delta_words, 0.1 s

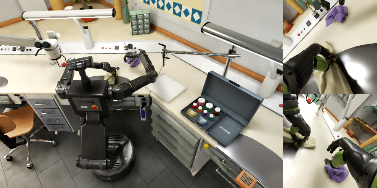R -209 1114 1551, -29 94 19, -78 -35 52, 28, tips 15 25 124, 24 68 125, 6 68 125, -10 40 66, -21 39 60. L -351 1218 1468, 0 100 0, -15 0 -99, 0, tips 16 -42 122, 24 -56 125, 5 -55 123, -10 -43 56, -22 -42 51. Base. Camera 1235, -4 71 70, 100 6 0

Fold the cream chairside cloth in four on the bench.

R right 0 open 1t500500500i500500500m500500500l500500500 L down 1t504472485i496517493m500514493r500500500l500500500 B500500500
